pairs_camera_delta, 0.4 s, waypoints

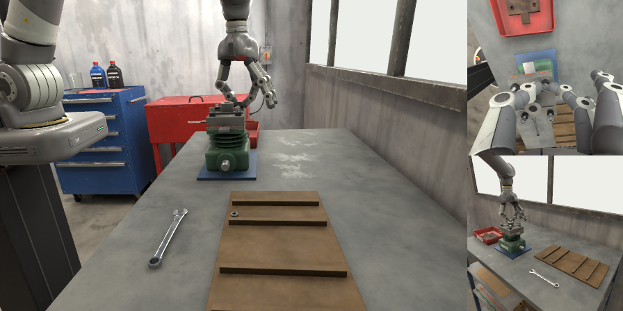R 17 -162 775, 5 94 35, 96 6 -28, 10, tips 0 -17 176, 30 94 177, 0 16 178, -30 95 176. Camera 308, -5 -94 -35

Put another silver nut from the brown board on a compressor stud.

position x=-1 y=-23 z=-8 rotation rx=+0.0 ry=+0.5 rz=+0.2 grip=+18 thumb thumb_x=+0 thumb_y=-11 thumb_z=+0 index index_x=+0 index_y=+15 index_z=-8 middle middle_x=+0 middle_y=+11 middle_z=+0 ring ring_x=+0 ring_y=+14 ring_z=-8
